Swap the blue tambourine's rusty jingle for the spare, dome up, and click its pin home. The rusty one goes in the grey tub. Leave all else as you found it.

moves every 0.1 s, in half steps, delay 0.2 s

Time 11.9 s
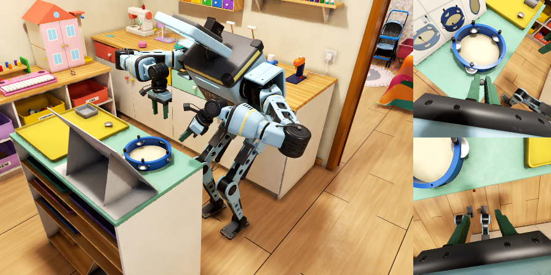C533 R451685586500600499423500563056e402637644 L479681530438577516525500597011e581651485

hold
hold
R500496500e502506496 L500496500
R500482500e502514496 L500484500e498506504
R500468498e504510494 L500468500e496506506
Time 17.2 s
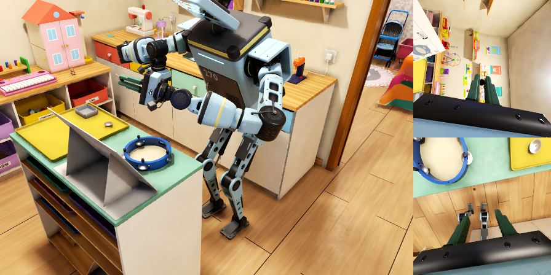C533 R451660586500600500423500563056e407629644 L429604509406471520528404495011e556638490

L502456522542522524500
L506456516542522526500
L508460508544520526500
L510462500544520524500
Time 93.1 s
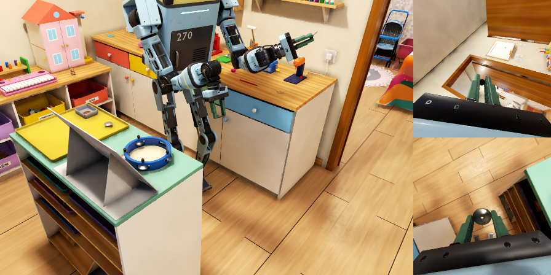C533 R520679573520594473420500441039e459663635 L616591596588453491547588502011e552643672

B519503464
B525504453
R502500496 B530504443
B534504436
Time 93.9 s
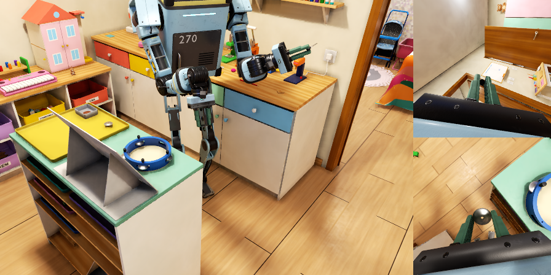C533 R496678548512594468406500466039e455663623 L596591543582453466546588489011e555643630

B538505427
B535504432
R500500502 B531504440
B527503448
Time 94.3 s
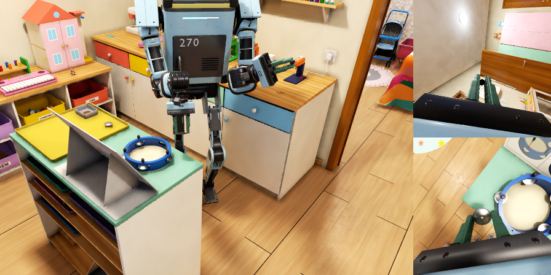C533 R473679533504594466401500488039e450663616 L569591506572453449542588479011e549643600

B522503459
B516502470
B509502482
B503501492
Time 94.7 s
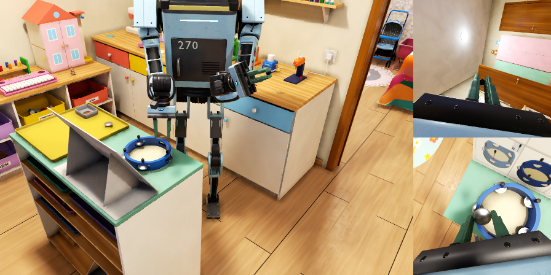C533 R456679526499594466400500503039e446663612 L547591485564453439538588473011e542643584

B500503491
B499508481
B500513467
B500518454
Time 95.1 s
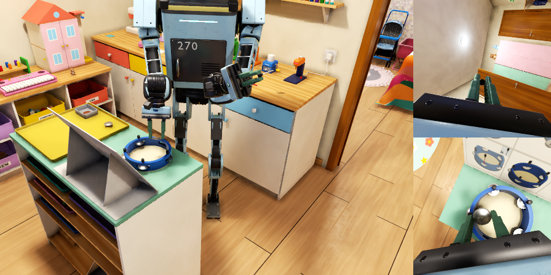C533 R452678527498594466400500507039e447663614 L541591483561453436537588471011e541643581

L502500498 B500522444
B501524436
B501526430
B501528426
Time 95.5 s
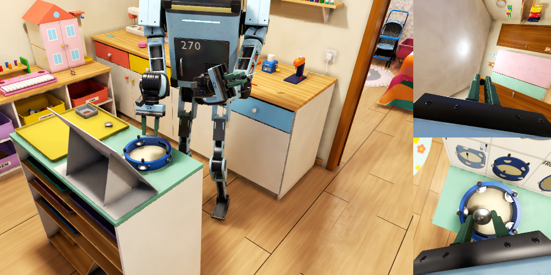C533 R443678534493594467402500521039e450663621 L524591477551453428533588466011e538643574

B501528425
B501528426
B500527430
B500525435
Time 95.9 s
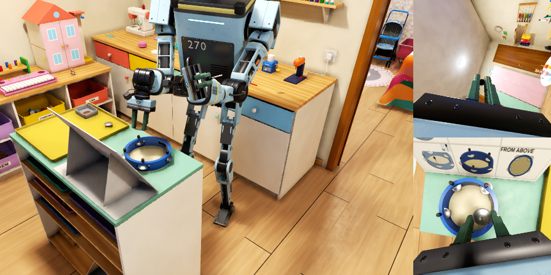C533 R430678547486594469409500542039e456663631 L496591474534453418524588460011e531643565

B501521443
B501517454
B500513465
B499509476
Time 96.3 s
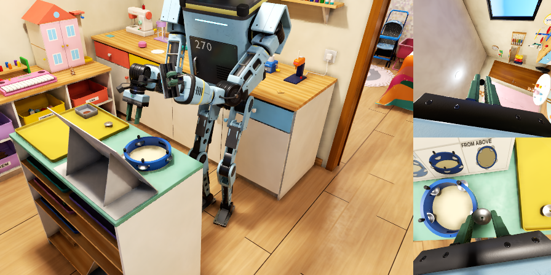C533 R422678560480594472419500559039e463663637 L473591475518453413516588456011e525643559

B500504489
hold
hold
hold
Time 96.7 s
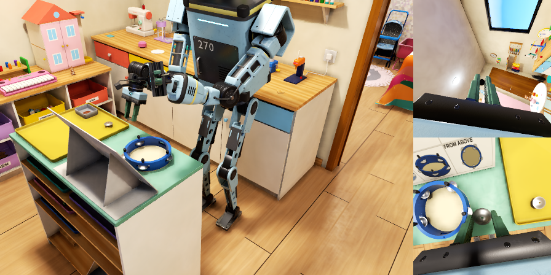C533 R420678565478594474423500563039e465663639 L466591477513453413513588455011e523643558

hold
L508514504504504502500
L514532506510512506500
L522556510516520510500
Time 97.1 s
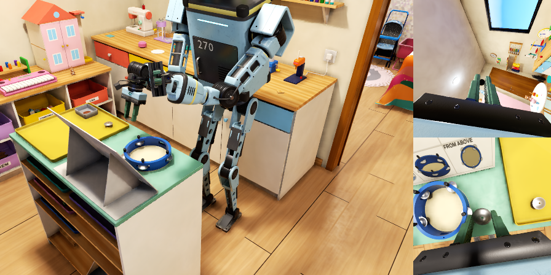C533 R419678565478594474423500563039e465663639 L466591477513454412513588455011e524644558

L530574516520526512500
L536588520524530514500
L538590522526530516500
L538590522526530516500
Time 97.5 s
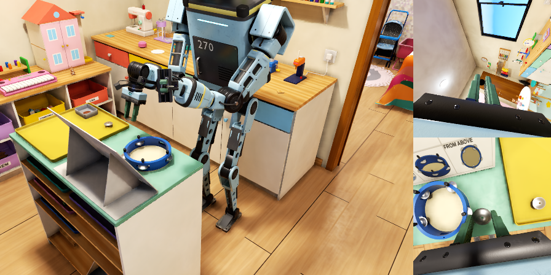C533 R419679565479594474423500563039e465663639 L471605480500466406500594466011e534657567

L538592522528532516500
L536592524528532516500
L534590524528530514500
L522584528530530512500
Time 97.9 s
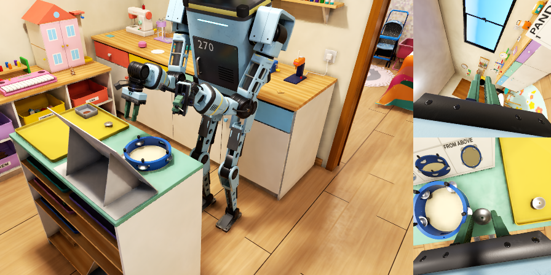C533 R419678565479594474423500563039e465663639 L480625485480485403482598489011e550668579

L508576530532528510500e566516508
L486568536536524504500e542506498
L470562542540520500500e518500492
R502502498502498500500 L462554544542520498500e502498490
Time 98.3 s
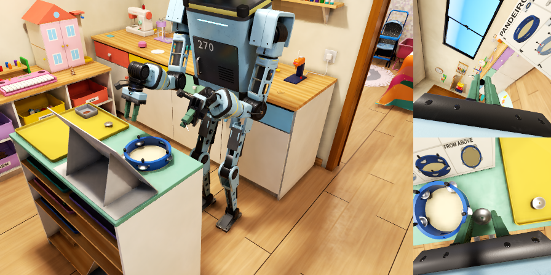C533 R419679565478594474423500563039e465663639 L483643491460505408474595516011e563672582

R506506494504494498500 L462556544542520496500
R510508486506488496500 L464552544540520496500
R516510480508482496500 L470548544540518496500
R520514476510480496500 L484546540542518494500
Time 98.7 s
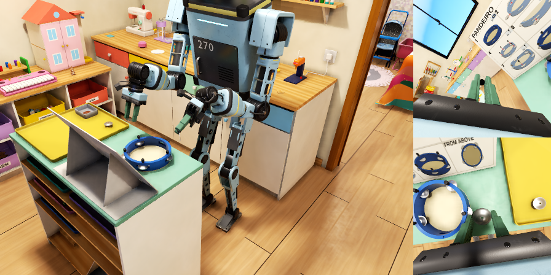C533 R420679564480595475421500561039e464662637 L475655501448532421480585548011e563671580

R522514474510478494500 L496540538542520494500
R522516474510476494500 L506534534542520496500
R522516474510476494500 L512534534542520496500
R520514474510478494500 L514532534542520496500
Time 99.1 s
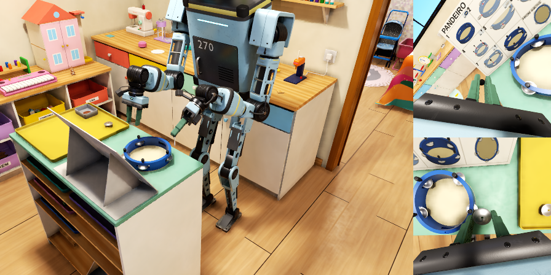C533 R424682558487597480412499548039e462659633 L472664510440555443492567574011e564670577

R518512476510480494500 L514532534542518496500
R514510484508484496500 L514532534542518494500
R508506490504490498500 L514530536540520494500
R504502494 L514528536540520496500
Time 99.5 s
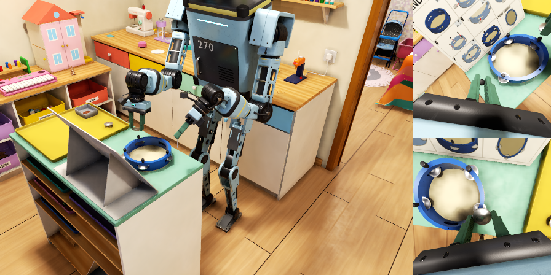C533 R429685553495599486406499533039e460655628 L475672518435571472505541591011e565669573

L514528534540518496500e492496490
L514524530536516496500e490496492
L510518524528512496500
L506510514518508498500
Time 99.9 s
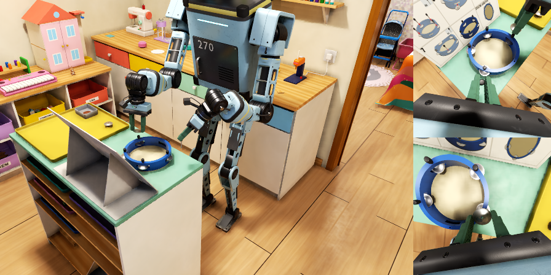C533 R429686552495599487405500530039e460655628 L478678525436577504519512597011e565669570

L504506506
L502502502502502500500
L500500502
hold
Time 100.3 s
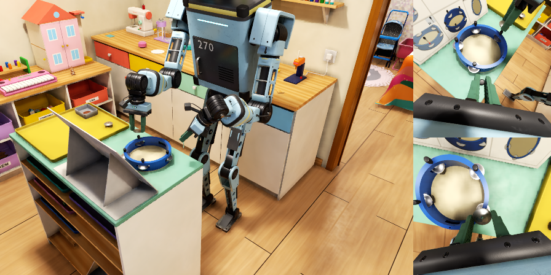C533 R429686552495599487405500530039e460655628 L480680528437576515525501597011e564668569

hold
hold
R500504502504500498500
R500510502508500496500
R500518500512500496500
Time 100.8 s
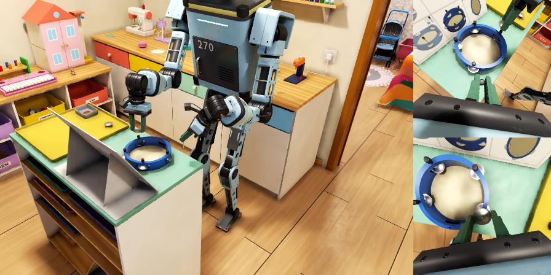C533 R429686552496599488405500530039e460654627 L480680528437576516525500597011e564668569

R500522500516500496500
R500522502514500496500
R500518502510500496500
R500514500
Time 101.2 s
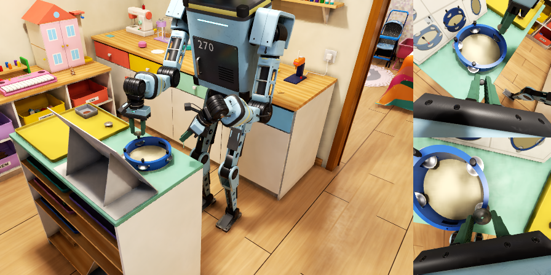C533 R429691552499600498405500530039e458651624 L480680528437576516525500597011e564668569

R500508500
R500504500
R500504500
hold
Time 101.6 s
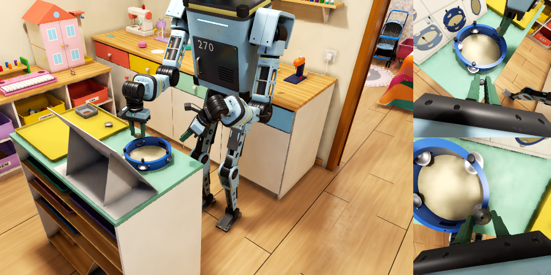C533 R429693553500600500405500530039e458650623 L480680528437576516525500597011e564668569

R500504500500500500519
hold
hold
hold
hold
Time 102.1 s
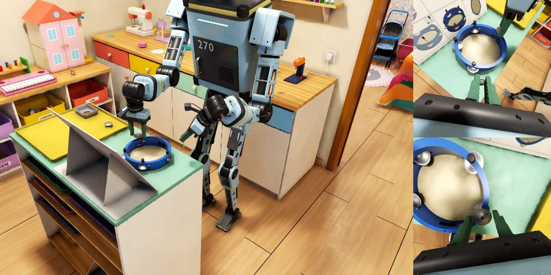C533 R429693553500600500405500530058e458651623 L480680528437576516525500597011e564668569

hold
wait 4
R500500500496500502500
R500500500488500504500
R500502500480500506500
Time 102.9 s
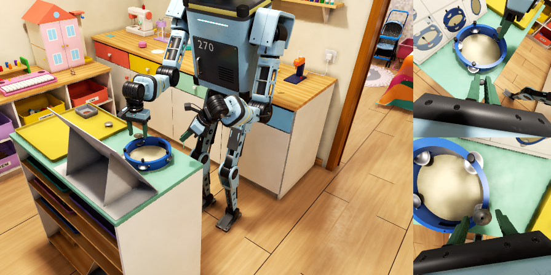C533 R429693553500600499405500530058e458651624 L480680528437576516525500597011e564668569

R500502500472500508500
R500502500468500510500
R500500500466500512500
R500500498464500512500
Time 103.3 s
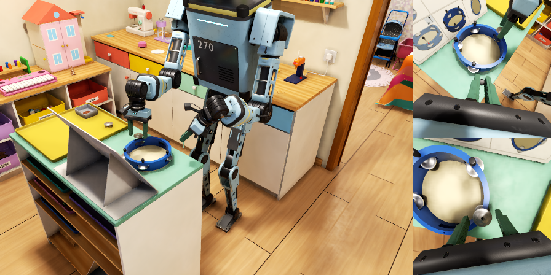C533 R429693553495598482405500530058e462659633 L480680528437576516525500597011e564668569

R500502498464500510500
R500502498466500510500
R498500498466500512500
R498500498464500512500
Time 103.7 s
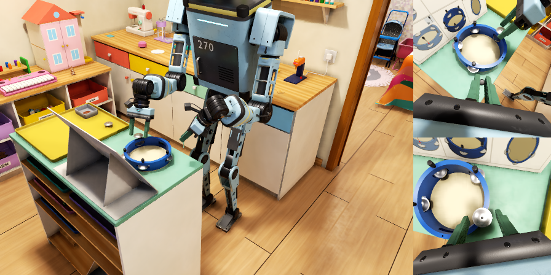C533 R429693552487589457405500530058e467666645 L480680528437576516525500597011e564668569

R500500498464500510500
R500500498466500510500
R498500498464500512500
R500500498464500512500
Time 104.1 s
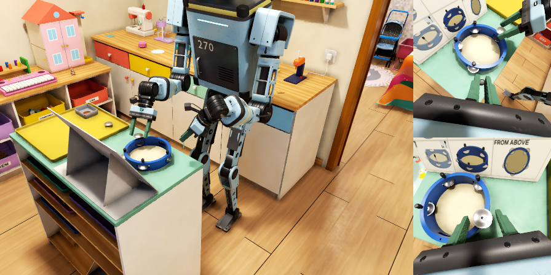C533 R429693552480574436405500530058e472671657 L480680528437576516525500597011e564668569

R500500498464500510500
R500498498466500510500
R500500498470500510500
R498500500476500508500
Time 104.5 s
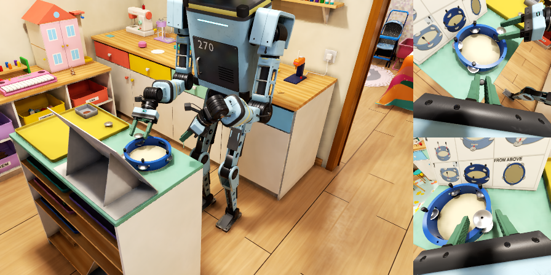C533 R429693551475552419404500530058e475673667 L480680528437576516525500597011e564668569

R498498500484502506500
hold
R502500500498500500500
hold
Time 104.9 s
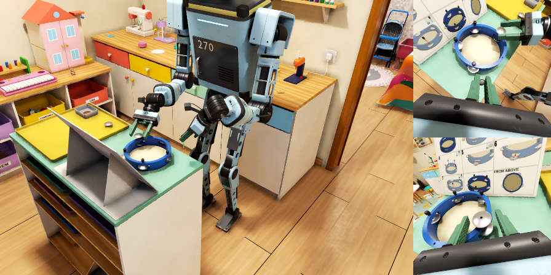C533 R429693551472538412405500530058e475673670 L480680528437576516525500597011e564668569

hold
hold
R500500500500500500478
hold
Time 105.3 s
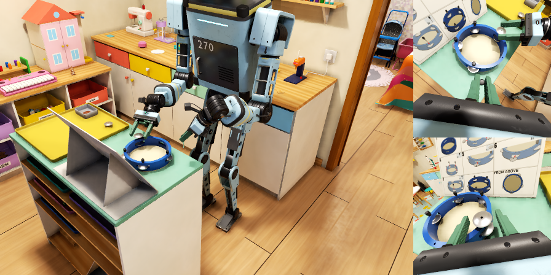C533 R429693551472538412405500530058e475673670 L480680528437576516525500597011e564668569

hold
hold
hold
R500500500500500500496
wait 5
R500498500
R500490500
R500480500
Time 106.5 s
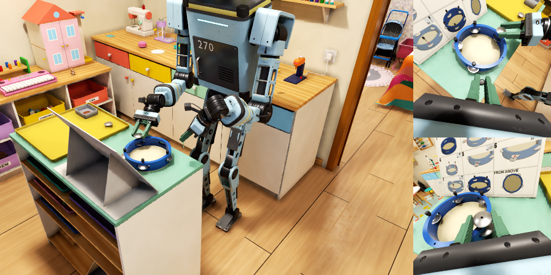C533 R429693551472538412405500530039e475673670 L480680528437576516525500597011e564668569

R500470500
R500460500
R500458500
R500464498
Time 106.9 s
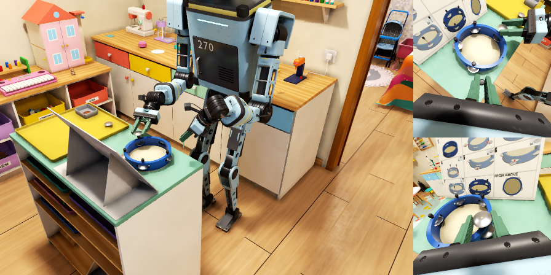C533 R429688551472538412405500530039e476673670 L480680528437576516525500597011e564668569

R500476498
R498486500
R500494500
R500498500
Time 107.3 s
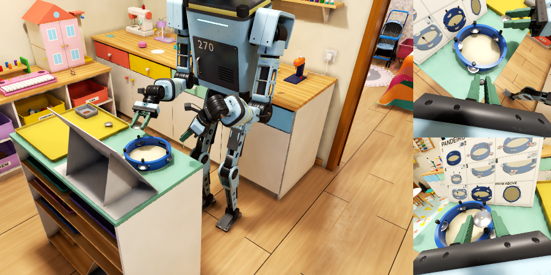C533 R429681551472538412405500530039e476673669 L480680528437576516525500597011e564668569

hold
hold
R496502500504494510500
R494504502510488524500
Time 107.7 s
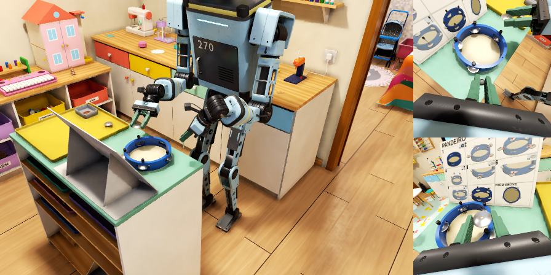C533 R429681551472537412405500530039e476673669 L480680528437576516525500597011e564668569

R488504502518482540500
R484506502524474554500
R482510504526470562500
R480510504528468568500
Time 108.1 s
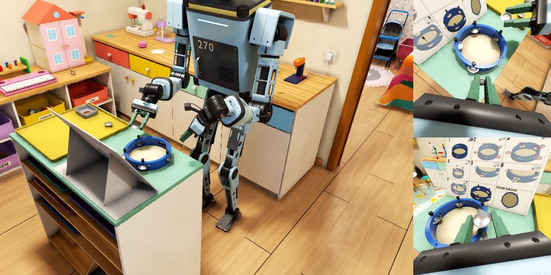C533 R427681551473540413406470515039e464673672 L480680528437576516525500597011e564668569

R482510504530466568500
R482508504530464566500e418472510
R480508504528464564500
R480510504528462566500
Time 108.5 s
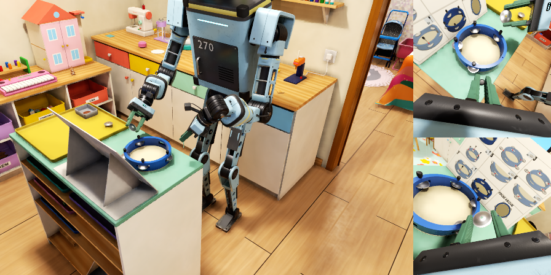C533 R422683552473545415434427482039e446668675 L480680528437576516525500597011e564668569

R480510504530462566500
R480510504530462564500
R482508504528460562500
R482508504528458562500
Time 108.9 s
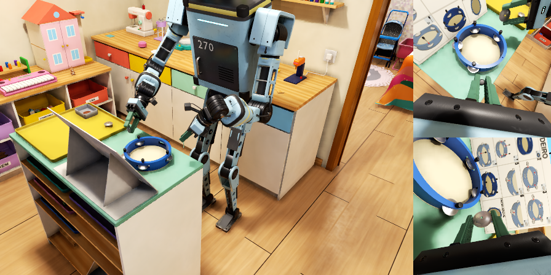C533 R418685553473550418485413452039e430659675 L480680528437576516525500597011e564668569

R480508504528458562500
R480510504528458562500
R480510504528456562500
R480508504528454562500
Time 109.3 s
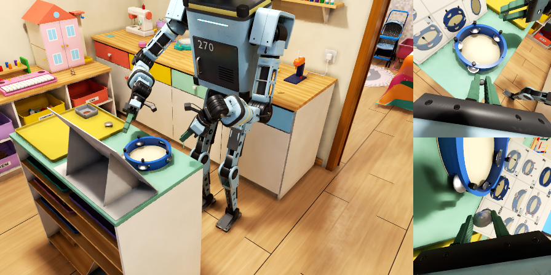C533 R413687554474554420541432440039e417648673 L480680528437576516525500597011e564668569

R480508504528454560500
R482510504528456558500
R482514504526460552500
R486518502522466544500
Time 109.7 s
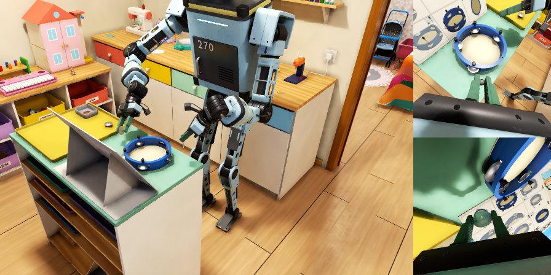C533 R409689555474559424583474451039e409637669 L480680528437576516525500597011e564668569

R492526502514478528500
R496536502506488514500
R500540500
R500538500
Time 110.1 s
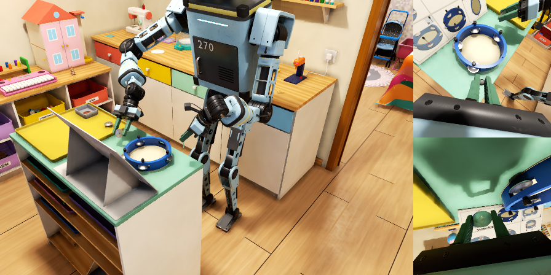C533 R407695555474561426594499466039e407634666 L480680528437576516525500597011e564668569

R500532500500500500500
R500524500
R502516500
R500510500
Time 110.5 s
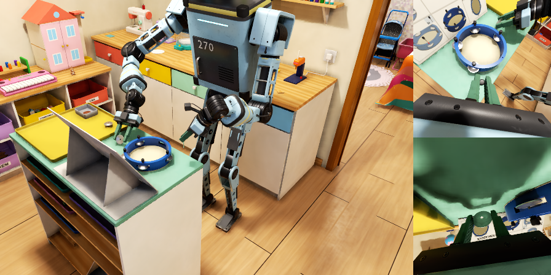C533 R407702555474561425594500467039e409638665 L480680528437576516525500597011e564668569

R500506500
hold
hold
hold
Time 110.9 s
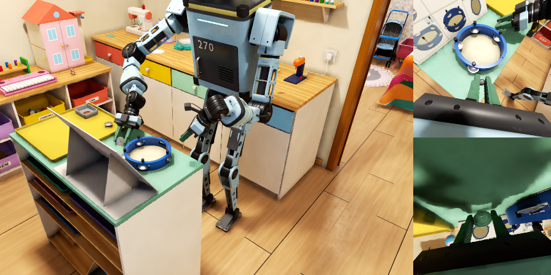C533 R407704555474561425594500467039e410638665 L480680528437576516525500597011e564668569

hold
R500502500
hold
R500504500
R500504500502500500515
R500504500502500500513
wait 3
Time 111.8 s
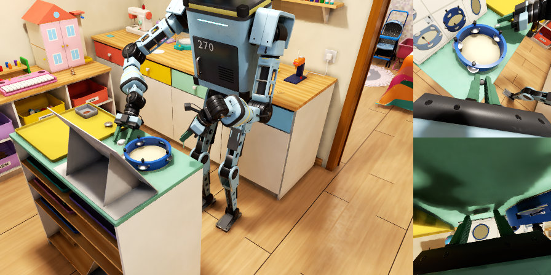C533 R407704555474562426594500467052e410639665 L480680528437576516525500597011e564668569

hold
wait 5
R500496500
R500488500
R500476502
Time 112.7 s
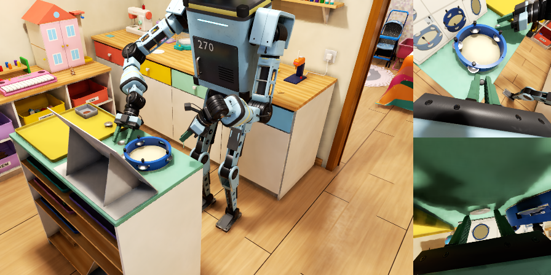C533 R407704555474562426594500467052e410638665 L480680528437576516525500597011e564668569

R500464502
R498456500500502498500
R500458500500508492500
R500468502500520480500
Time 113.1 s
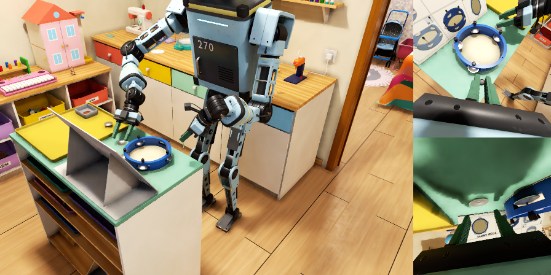C533 R407696555474562426594499466052e407634666 L480680528437576516525500597011e564668569

R500480502500530466500
R500492504502542452500
R502500504502550444500e510514492
R502504506502554444500
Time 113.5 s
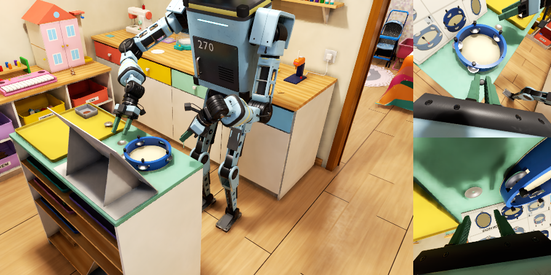C533 R407692556474569432582478446052e407633665 L480680528437576516525500597011e564668569

R502504506502556446500
R502502506502560448500
R502502506504562450500
R502502506506562454500
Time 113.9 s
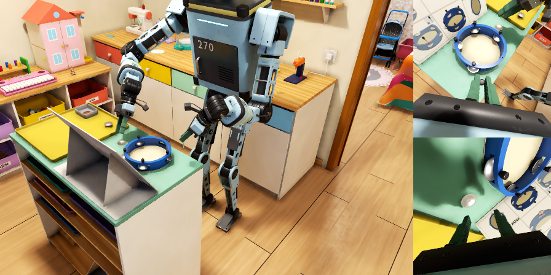C533 R407692557478580443537453420052e409637663 L480680528437576516525500597011e564668569

R502502506508564456500
R502500506508566458500
R502500506506568460500
R502502508508570464500
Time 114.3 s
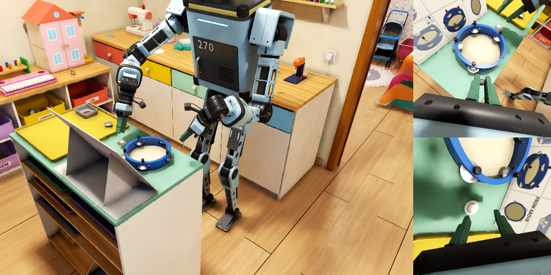C533 R408692559483589457478454414052e413640658 L480680528437576516525500597011e564668569

R502502508510570466500
R502500506512570470500
R502500506512572472500
R502500506512574474500
